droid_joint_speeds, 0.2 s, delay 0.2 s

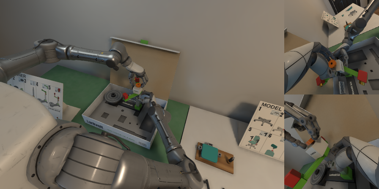R joints 20 39 -39 98 89 -13 34, 636 -94 971, 3 97 -24, 100 -3 1, 18, tips 16 34 134, 26 68 135, 8 68 135, -11 47 60. L joints 72 30 -71 97 71 -53 9, 633 -89 1074, 0 2 -100, -31 95 2, 41, tips 14 -22 134, 26 -80 135, 6 -80 135, -11 -43 70. Torso joints 874. Base. Camera 19 -368 1678, 65 26 -72, 39 -92 2

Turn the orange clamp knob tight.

[0.00, 0.00, 0.00, 0.00, -0.01, 0.00, 0.01, 0.97, 0.000, 0.000, 0.000, 0.000, 0.000, 0.000, 0.000, 0.000, 0.000, 0.000, 0.000, 0.000, -0.16, -0.42, 0.03, 0.04, -1.10, -1.31, 2.03, 0.67, 0.004, -0.023, 0.000, 0.000, 0.025, 0.000, 0.000, 0.027, 0.000, 0.000, 0.000, 0.000, 0.000, 0.000, 0.000, 0.00]
